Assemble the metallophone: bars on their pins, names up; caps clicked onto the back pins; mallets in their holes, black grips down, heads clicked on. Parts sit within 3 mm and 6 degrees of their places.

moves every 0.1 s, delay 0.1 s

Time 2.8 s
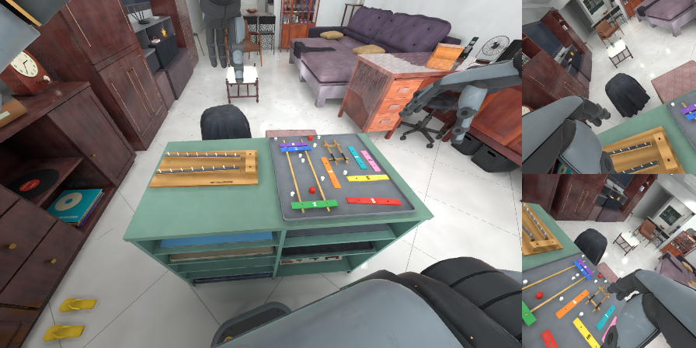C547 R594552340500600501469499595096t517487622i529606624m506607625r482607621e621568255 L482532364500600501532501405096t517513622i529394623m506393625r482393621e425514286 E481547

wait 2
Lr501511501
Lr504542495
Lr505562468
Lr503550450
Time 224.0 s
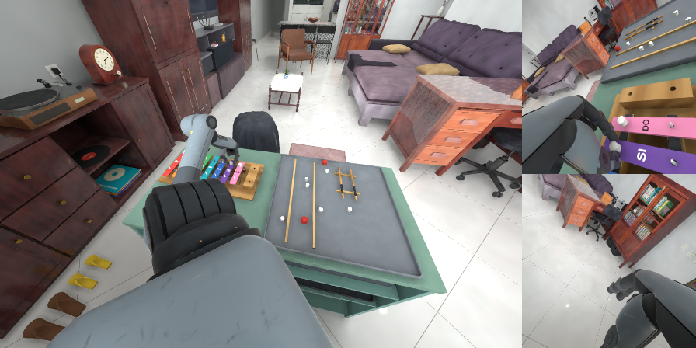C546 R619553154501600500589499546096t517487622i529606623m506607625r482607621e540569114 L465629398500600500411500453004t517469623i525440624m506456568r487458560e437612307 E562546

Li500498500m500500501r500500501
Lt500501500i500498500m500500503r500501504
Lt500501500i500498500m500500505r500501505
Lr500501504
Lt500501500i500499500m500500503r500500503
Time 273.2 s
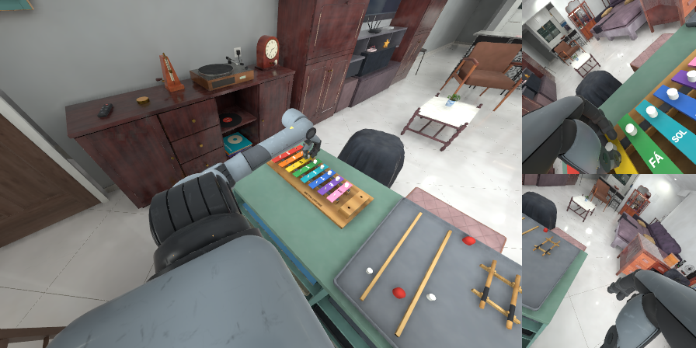C546 R619553154501600500589499546096t517487622i529606623m506607625r482607621e541569114 L554629406500600500412500452015t517468623i525436625m506436625r486457556e465599340 E562546

Lm500499500r500502507
Lr500501505
Lt500501501r500500504
L500494500
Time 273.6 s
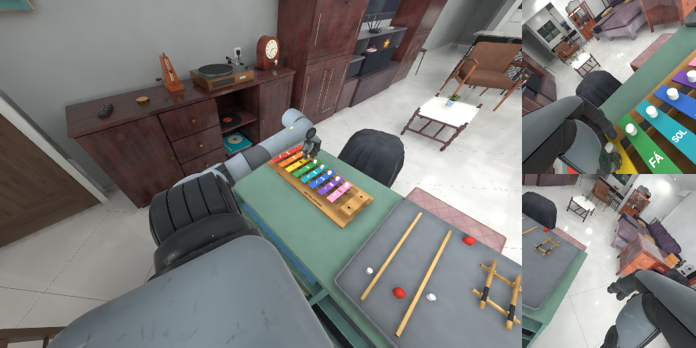C546 R619553154501600500589499546096t517487622i529606623m506607625r482607621e541569114 L554629406500600500412500452019t517470623i525435625m506435625r487460564e465599340 E562546

L500487500t500501500
L500480499r500500501
L501476496
L507474486500501500500
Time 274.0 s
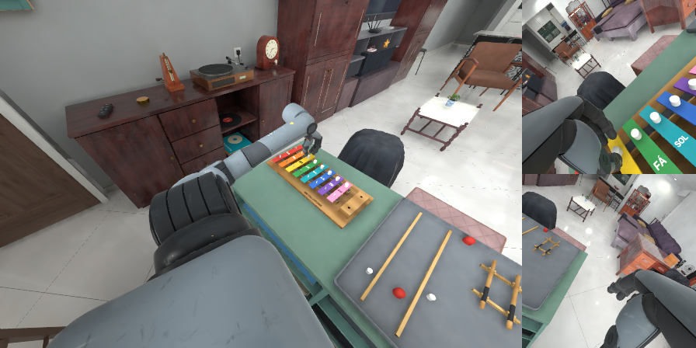C546 R619553154501600500589499546096t517487622i529606623m506607625r482607621e541569114 L554623406500600500412500452020t517471623i525435625m506435625r487460566e465598341 E562546

L512476473500502500500
L517484462500502500500
L520494455500503500500
L521501452500503500500
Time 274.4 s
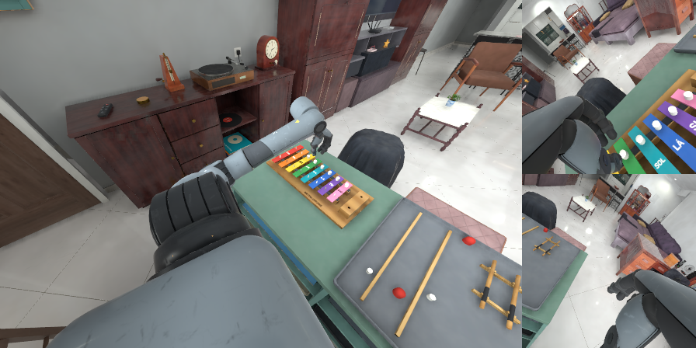C546 R619553154501600500589499546096t517487622i529606623m506607625r482607621e541569114 L561614390500600501411501455020t517472623i525435625m506435625r487460567e465598341 E562546

L521504451499503501500
L521504451499503500500
L522504450500503500500
L522504450500503500500
